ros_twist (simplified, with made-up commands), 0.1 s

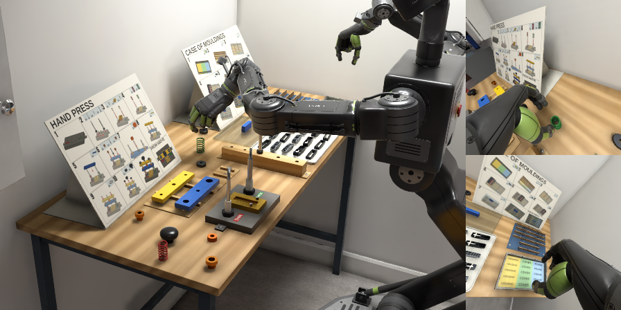R 343 -420 231, 0 1 -100, 94 -35 -1, 27, tips 15 18 125, 15 75 126, 7 44 74, -10 40 66, -21 39 60. L 647 62 97, 29 -16 -94, -49 -87 0, 40, tips 15 -19 124, 24 -74 125, 6 -74 125, -10 -40 66, -21 -39 59. Base. Camera -184 1580 828, 39 -81 -43, -90 -44 2

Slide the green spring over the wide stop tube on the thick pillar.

right_twist: {linear: {x: 0.000, y: 0.000, z: 0.000}, angular: {x: 0.00, y: 0.00, z: 0.00}}
right_gripper: {position: 0.027}
right_thumb: {thumb_x: 0.000, thumb_y: 0.000, thumb_z: 0.000}
right_index: {index_x: 0.000, index_y: 0.000, index_z: 0.000}
right_middle: {middle_x: 0.000, middle_y: 0.000, middle_z: 0.000}
right_ring: {ring_x: 0.000, ring_y: 0.000, ring_z: 0.000}
right_little: {little_x: 0.000, little_y: 0.000, little_z: 0.000}
left_twist: {linear: {x: 0.000, y: 0.003, z: -0.076}, angular: {x: 0.00, y: 0.00, z: 0.00}}
left_gripper: {position: 0.040}
left_thumb: {thumb_x: 0.000, thumb_y: 0.000, thumb_z: 0.000}
left_index: {index_x: 0.000, index_y: 0.000, index_z: 0.000}
left_middle: {middle_x: 0.000, middle_y: 0.000, middle_z: 0.000}
left_ring: {ring_x: 0.000, ring_y: 0.000, ring_z: 0.000}
left_little: {little_x: 0.000, little_y: 0.000, little_z: 0.000}
cmd_vel: {linear: {x: 0.000, y: 0.000}, angular: {z: 0.00}}
